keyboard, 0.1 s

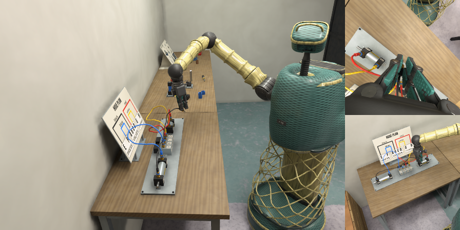R 13 679 1398, 14 99 2, 31 -3 -95, 11. Base. Camera 1793, -4 46 89, 100 8 0

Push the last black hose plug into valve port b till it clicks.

> a16 r20 s3 k1 e4 j3 x11
